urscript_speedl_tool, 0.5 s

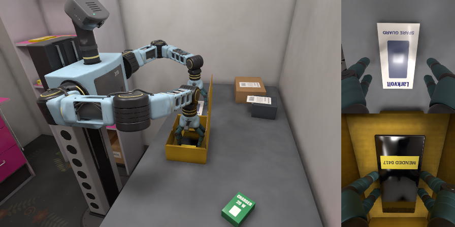R 48 544 701, 0 100 0, -97 0 23, 72, tips 19 -42 131, 19 46 131, -19 46 131, -19 -43 131. L 103 513 1009, 1 100 0, 98 -1 -22, 103, tips 19 60 131, 19 -59 131, -19 -60 131, -19 60 131. Base. Camera 1342, -4 50 87, 100 7 0

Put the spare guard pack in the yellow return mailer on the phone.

speedl(in_tool([-0.001, 0.000, 0.000, 0.00, 0.00, 0.00]), a=5) # right
rq_move(51) # right
set_thumb([0.000, -0.023, 0.000]) # right
set_index([0.000, 0.012, 0.000]) # right
set_middle([0.000, 0.013, 0.000]) # right
set_ring([0.000, -0.020, 0.000]) # right
speedl(in_tool([0.000, 0.000, 0.000, 0.00, 0.00, 0.00]), a=5) # left
rq_move(19) # left
set_thumb([0.000, 0.000, 0.000]) # left
set_index([0.000, 0.000, 0.000]) # left
set_middle([0.000, 0.000, 0.000]) # left
set_ring([0.000, 0.000, 0.000]) # left
set_base([0.000, 0.000, 0.000])
